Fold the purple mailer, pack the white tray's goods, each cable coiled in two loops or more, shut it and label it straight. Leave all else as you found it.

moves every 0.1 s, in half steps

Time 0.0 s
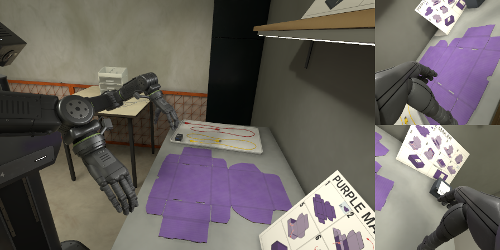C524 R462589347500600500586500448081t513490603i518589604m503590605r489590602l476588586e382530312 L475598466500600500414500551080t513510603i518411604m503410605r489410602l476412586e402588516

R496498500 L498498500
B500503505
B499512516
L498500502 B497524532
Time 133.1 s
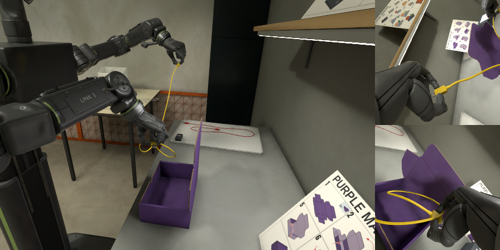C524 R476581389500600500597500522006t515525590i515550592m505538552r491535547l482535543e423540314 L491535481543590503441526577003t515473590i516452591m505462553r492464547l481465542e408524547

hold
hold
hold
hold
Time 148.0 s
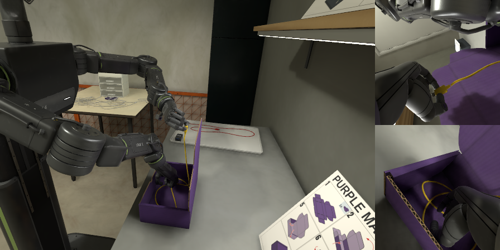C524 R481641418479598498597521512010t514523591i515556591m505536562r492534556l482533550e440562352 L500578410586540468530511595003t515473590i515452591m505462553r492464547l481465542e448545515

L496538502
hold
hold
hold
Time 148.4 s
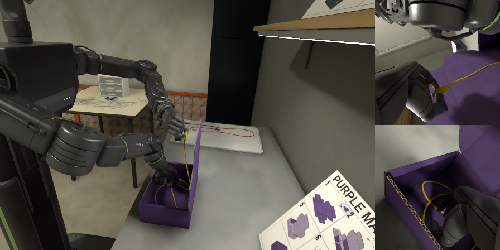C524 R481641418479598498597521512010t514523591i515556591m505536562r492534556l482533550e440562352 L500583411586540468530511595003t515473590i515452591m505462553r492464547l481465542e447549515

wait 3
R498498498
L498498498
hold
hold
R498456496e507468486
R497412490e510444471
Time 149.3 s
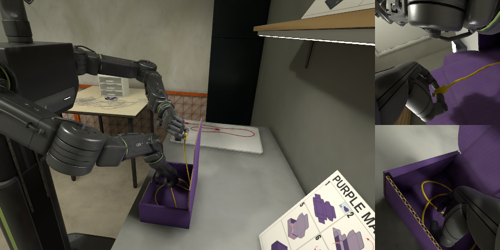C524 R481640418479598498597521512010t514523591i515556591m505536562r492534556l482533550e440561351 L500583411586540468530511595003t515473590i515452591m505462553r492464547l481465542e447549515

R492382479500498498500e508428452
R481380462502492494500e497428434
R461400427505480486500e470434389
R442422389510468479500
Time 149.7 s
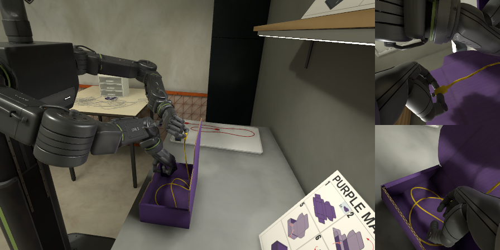C524 R479622413483599498597517516010t514523591i515556591m505536562r492534556l482533550e440550341 L500583411586540468530511595003t515473590i515452591m505462553r492464547l481465542e447549515

R426438362512458473500
R415446349512454469500
R411448347512452469500e333460327
R411448349512452469500e309454347 L496502496502500502500t501495498i501505497
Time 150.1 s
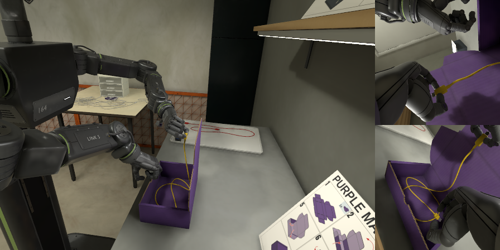C524 R468613390499600502592500539010t514523591i515556591m505536562r492534556l482533550e421544313 L500583410586540468530511595003t515473590i515452591m505462553r492464547l481465542e447549515

R419444349510458477500 L499526482504498506500
R431440350503468486500 L501552464507496513500e528504450
R455426352496488502500 L502574450511494517500e533510434
R476420362489502515500e372468466 L500584444513492519500
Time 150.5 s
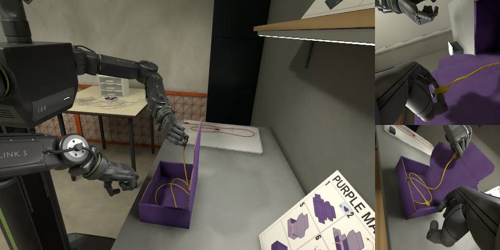C524 R457604366508600505583491555010t514523591i515556591m505536562r492534556l482533550e391535296 L500589406584546471528510596003t516473590i515452591m505462553r492464547l481465542e450550510

R489436403491506517500 L496588444512490521500
R492462447 L490588445512488525500
L478586450510482527500
L465582453510478529500
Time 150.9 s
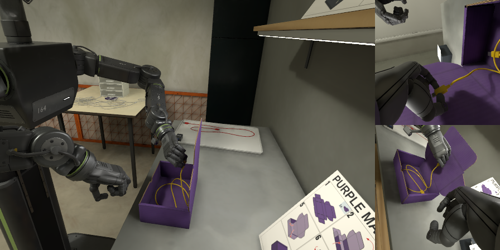C524 R456596353501600501585499553010t514523591i515556591m505536562r492534556l482533550e381533294 L499604397579558480520506598003t516473590i515452591m505462553r492464547l481465542e454554497

L453580456508474533500
L447580460507470535500
L444578474503462538500e494546441
L440576491501452540500
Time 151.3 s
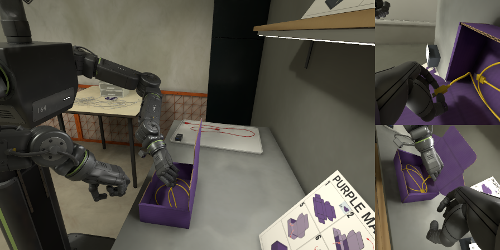C524 R456596353500600501585499553010t514523591i515556591m505536562r492534556l482533550e380533294 L492617391569572494503505600003t516473590i515452591m505462553r492464547l481465542e455561487

L439572511497442544500
L440568526493436546500
R498498504 L451562542487430539500
L464556555480428531500e458566521
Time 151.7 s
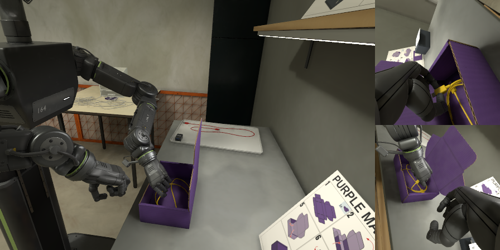C524 R456596353500600501585499553010t514523591i515556591m505536562r492534556l482533550e380533294 L482629394548587511469505595003t516473590i515452591m505462553r492464547l481465542e450571484

L479552569472424522500e451566534
L487546571469428516500e449560542
L492532556475446510500
hold
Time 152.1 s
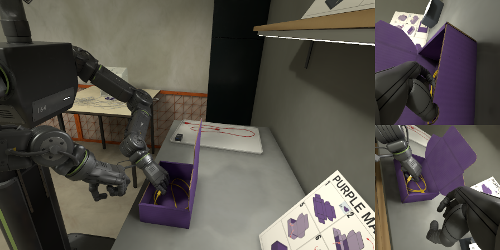C524 R456596353500600501585499553010t514523591i515556591m505536562r492534556l482533550e380533294 L479637404532594513435512575003t516473590i515452591m505462553r492464547l481465542e443581490

hold
hold
hold
hold
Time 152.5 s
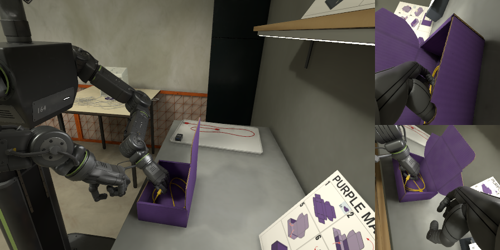C524 R456596353500600501585499553010t514523591i515556591m505536562r492534556l482533550e381533294 L479638405531594513431513571003t516473590i515452591m505462553r492464547l481465542e442582491

hold
hold
R498498504 L500498504
R498498506 L500498506
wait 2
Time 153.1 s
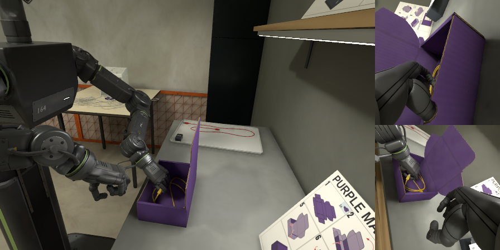C524 R456596353500600501585499553010t514523591i515556591m505536562r492534556l482533550e381533294 L479638406531594513431513571003t516473590i515452591m505462553r492464547l481465542e442582491

hold
L498500502
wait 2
L505502518501508516500
L509506537501516534500
L514508551502522548500
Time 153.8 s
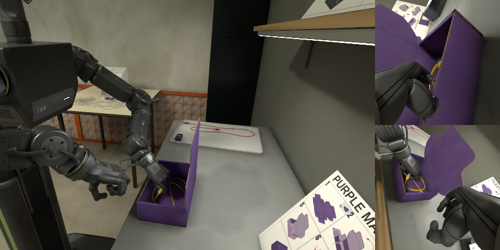C524 R456596353500600501585499553010t514523591i515556591m505536562r492534556l482533550e381533294 L479639408525596513433508574003t516473590i515452591m505462553r492464547l481465542e443580493

L516508557502528552500
L518504558503536546500
L518502556503544534500
L520500554504552524500
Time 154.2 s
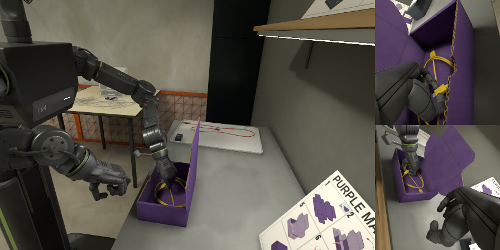C524 R456596353500600501585499553010t514523591i515556591m505536562r492534556l482533550e381533294 L481641417502599513448490585003t516473590i515452591m505462553r492464547l481465542e447570499

L522502552503554514500e521448512
L521508540501544508500e516466503
L518514527500528504500t500496498i501504498e508484497
Lt500499500i500501500
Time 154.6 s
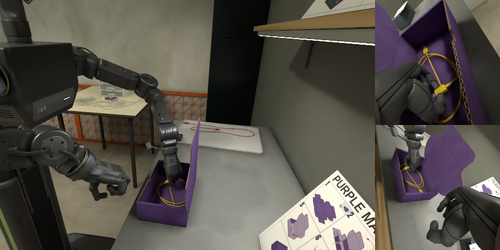C524 R456596353500600501585499553010t514523591i515556591m505536562r492534556l482533550e381533294 L485642423499599514471486595003t516473590i515452591m505462553r492464547l481465542e450564500

Lt500501500i500499500
R498498502 L500502504t500501500
Lt500502500i500498500
Lt500503500i500497500
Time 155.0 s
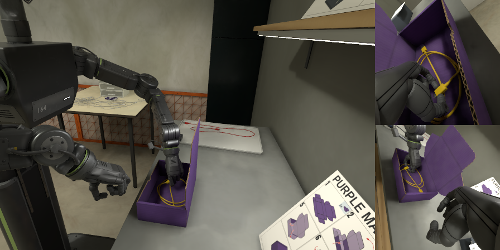C524 R456596353500600501585499553010t514523591i515556591m505536562r492534556l482533550e381533294 L485643424499599514473486595006t516475591i515450591m505462553r492464547l481465542e450564500

Lt500505500i499493500m500500501r500501501l500500501
Lt499504500i499493500m500501505l501502502
Lt499501500m500502506r500502505l500501503
Lt499500500m500501506r500501504l501502505
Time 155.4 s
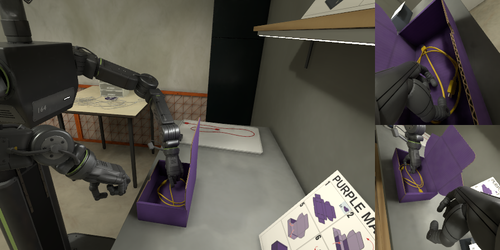C524 R456596353500600501585499553010t514523591i515556591m505536562r492534556l482533550e381533294 L485643424499599514473486595014t515480591i514443591m505464557r492465549l482466544e450564500

Lm500500505
Lt499500500r500500502l500500503
Ll500500501
Lr500500502l500500502
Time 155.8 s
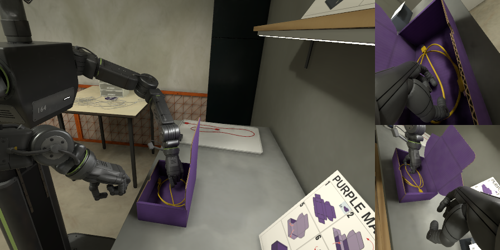C524 R456596353500600501585499553010t514523591i515556591m505536562r492534556l482533550e381533294 L485643424499599514473486595014t514479591i514442591m505464562r492466553l482467548e450564500

L498494500
L498464498r500500502
L500428496
L498402496500498500500
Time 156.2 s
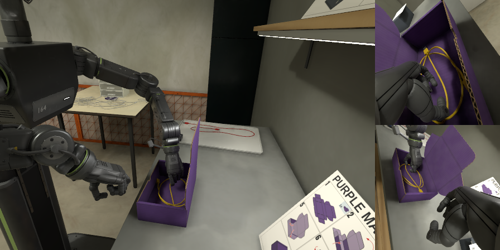C524 R456596353500600501585499553010t514523591i515556591m505536562r492534556l482533550e381533294 L486639424500599514473486595014t514479591i514442591m505464562r492466555l482467550e450562501

L496390506498492500500
L483384539494474498500
L470382576490456495500
L458382605486440495500
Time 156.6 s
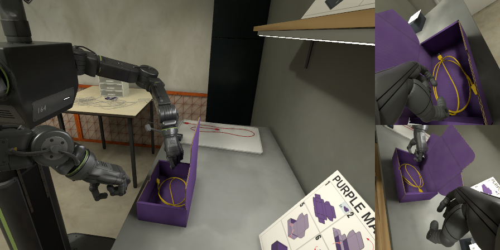C524 R456596353500600501585499553010t514523591i515556591m505536562r492534556l482533550e381533294 L484621428499599512463488592014t514479591i514442591m505464562r492466555l482467550e448554511

L451380621484430495500
L448380626482426495500e398446629
L451386623484430495500
L463416589488448497500
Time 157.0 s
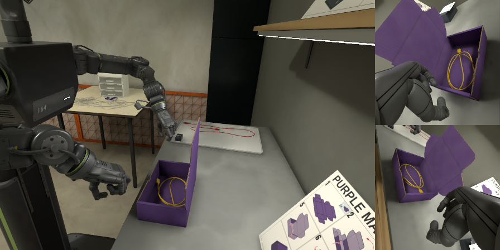C524 R456596354500600501585499553010t514523591i515556591m505536562r492534556l482533550e381533294 L477602447500600503431498572014t514479591i514442591m505464562r492466555l482467550e433546532

hold
hold
hold
L498498502
